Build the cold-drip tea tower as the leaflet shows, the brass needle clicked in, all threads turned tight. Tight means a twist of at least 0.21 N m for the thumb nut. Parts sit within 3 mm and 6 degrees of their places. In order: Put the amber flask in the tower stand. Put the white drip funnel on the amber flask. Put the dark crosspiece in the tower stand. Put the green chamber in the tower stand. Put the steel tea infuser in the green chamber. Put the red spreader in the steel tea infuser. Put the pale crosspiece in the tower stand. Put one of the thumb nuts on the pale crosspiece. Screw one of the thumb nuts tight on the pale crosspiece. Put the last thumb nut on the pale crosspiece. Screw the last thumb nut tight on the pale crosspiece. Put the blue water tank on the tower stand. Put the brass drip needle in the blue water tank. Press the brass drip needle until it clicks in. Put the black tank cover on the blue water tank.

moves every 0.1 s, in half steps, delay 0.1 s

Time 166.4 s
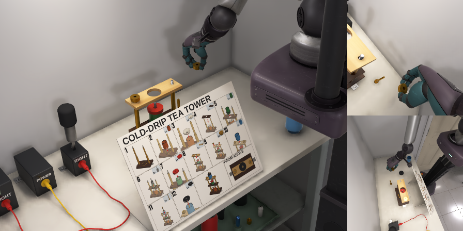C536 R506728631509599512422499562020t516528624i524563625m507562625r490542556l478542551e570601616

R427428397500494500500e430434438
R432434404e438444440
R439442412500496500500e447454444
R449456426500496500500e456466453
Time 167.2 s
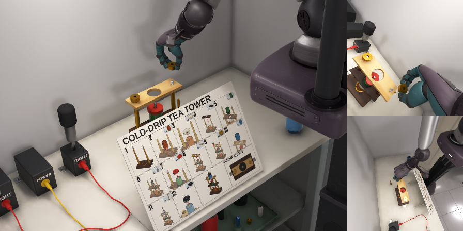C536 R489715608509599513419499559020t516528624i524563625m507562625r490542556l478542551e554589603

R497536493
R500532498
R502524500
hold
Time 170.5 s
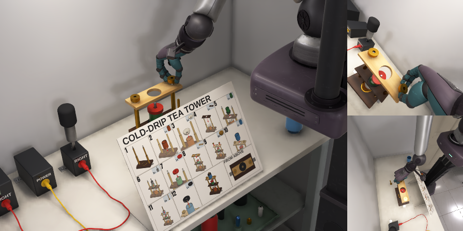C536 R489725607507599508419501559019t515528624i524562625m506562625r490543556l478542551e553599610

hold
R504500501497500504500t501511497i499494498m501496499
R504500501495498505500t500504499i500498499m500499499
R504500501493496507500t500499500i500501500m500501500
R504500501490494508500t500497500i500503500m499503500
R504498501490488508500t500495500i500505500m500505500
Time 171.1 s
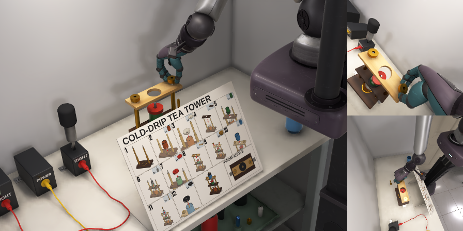C536 R489726608504600505419500558022t515527624i524564625m506563625r490543556l478542551e556600612

R504498501490482508500t500491500i500511500m500511500r500498504l500498504
R504498501493472507500t500494500i500508500r500499503l500499503
R502500500495468503500t500497500m501506500r500498507l501498506
R502500498498474502500m501501500r500499504l501500503
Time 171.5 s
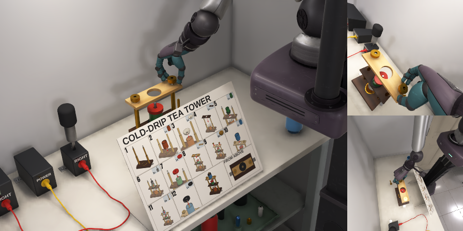C536 R489726608500600501413500549040t515519624i524574625m506574625r490541559l478540554e562601615

Rt500501500l500500503
Rr500500502l500500502
R502498498r500500502
Rr500500502
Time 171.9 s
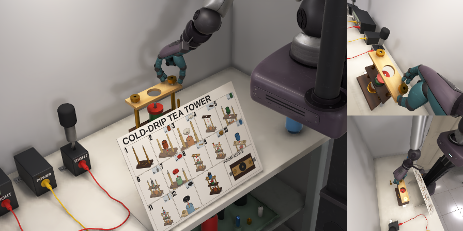C536 R489726607500600500409500541039t515520624i524574625m507574625r490540564l478540558e563601615

Rr500500502l500500501
Rt500505500i500495500m500496500r500500502l501499501
hold
Rm500496500
R502498500500502500500t500504500i499495500m500496500
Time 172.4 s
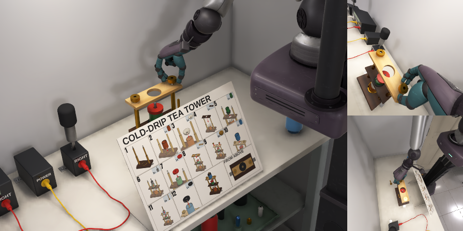C536 R489726607500600500409500541030t515524624i524569625m507570625r490540566l479539559e563601615

Rm500496500
R502500498500506500500t499504500i500496500m500496500
R500500498500508500500t499504500i500496500m500496500
R500500498500514500500t500499500i500496500m500496500
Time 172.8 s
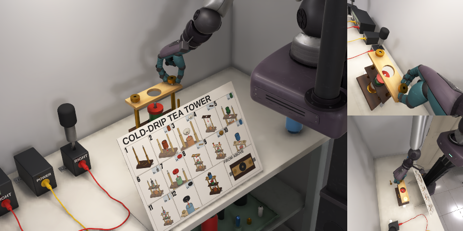C536 R489726607500600500410500543023t515527625i524565625m506565625r490540566l479539559e563601615

R500498500500522500500i500495500m500498500e488504500
R502500498500542500500t501505499i500499500
R502500498500560500500t501515497i499497499m500496499r500500498l500501498
R504500499500574500500t502521494i499494497m499493497r500500497l500500497
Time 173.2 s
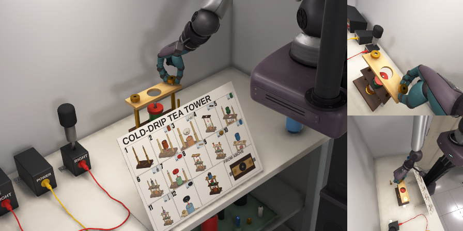C536 R489726607500600499420500559021t515527624i524563626m507564625r490540566l479539559e560602615

R502500498502582500500i499493497e441514487
R502500500502584500500t502520494i499492497m499491496r500500497l501500497
R502500500500586498500r500500497
R502500500500586498500l501501498
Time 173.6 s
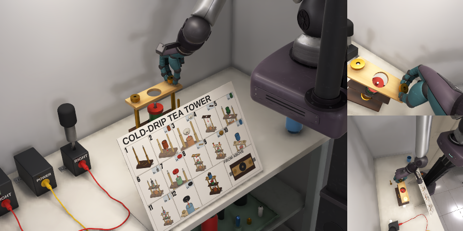C536 R489726607499600500453500588019t515529624i524562625m506564625r490540562l479539555e551604613

R502500498500582498500r500500497l500500498e447526488
R502500498500560500500
Rr500501497l500500498
R502500498500514500500
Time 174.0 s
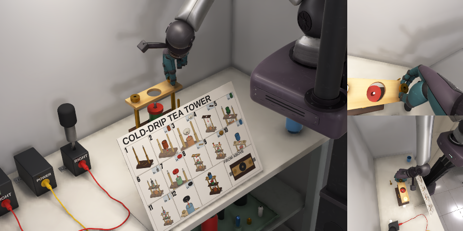C536 R489726607500600500488500599019t514529624i524562625m506564625r491540559l479539553e544607611

Rt502516495i498494498m500492497l500501499
Rt502513497i498495499m500494498r499501498l500501499
hold
Rt502510497i499496499m500495498r500501499
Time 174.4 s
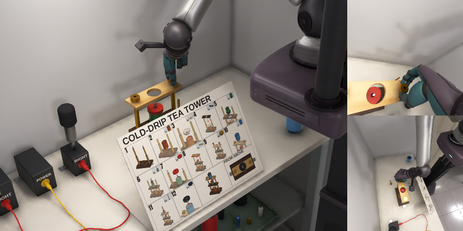C536 R489726607500600500490500599020t514529624i523563625m506565625r490541557l479541552e544608611

R504500501500498500500t500503499i500498499m500498499r500500501
R504500501500496500500t500499500i500501500m500501500r501499501
R504500501500488500500t500497500i500503500m500503500
R502500498500482500500t500495500i500505500m500505500
